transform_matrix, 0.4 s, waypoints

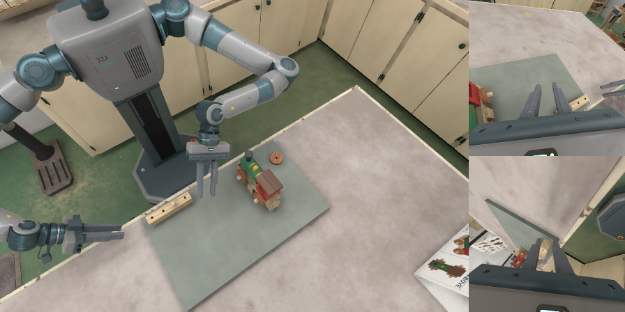R 536 -309 75, 27 72 -64, -91 -2 -41, 30. L 623 7 181, 55 -48 -68, -33 -88 34, 30. Base. Camera 937 -65 1008, -40 24 -88, 55 83 -3
right matrix: 0.303 -0.914 0.271 0.536 -0.693 -0.016 0.721 -0.309 -0.654 -0.406 -0.638 0.075; gripper: 0.030
left matrix: 0.765 -0.329 0.554 0.623 -0.034 -0.879 -0.475 0.007 0.643 0.344 -0.684 0.181; gripper: 0.030
base: 0.000 0.000 0.000

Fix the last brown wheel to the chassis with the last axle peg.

right matrix: 0.303 -0.914 0.271 0.536 -0.694 -0.017 0.719 -0.309 -0.653 -0.406 -0.639 0.075
left matrix: 0.601 -0.568 0.563 0.543 -0.389 -0.823 -0.415 -0.093 0.699 0.031 -0.715 0.114
